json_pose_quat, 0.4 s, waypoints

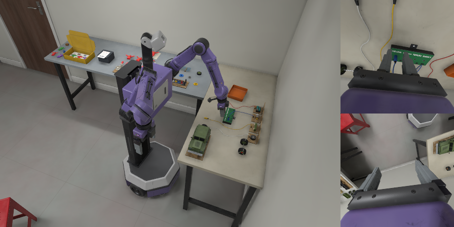R 354 -476 1262, 0 0 -100, 0 100 0, 94. L 491 288 854, 21 3 -98, -16 99 0, 31. Base. Camera 785 -1008 2134, -35 61 -71, 87 50 0
{"right": {"position": [0.354, -0.476, 1.262], "rotation": [0.000, 0.000, -1.000, 0.000], "gripper": 0.094}, "left": {"position": [0.491, 0.288, 0.854], "rotation": [0.105, -0.078, 0.991, 0.009], "gripper": 0.031}, "base": [0.000, 0.000, 0.000]}

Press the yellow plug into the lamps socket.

{"left": {"position": [0.443, 0.268, 0.861], "rotation": [-0.171, -0.078, 0.982, -0.015]}}
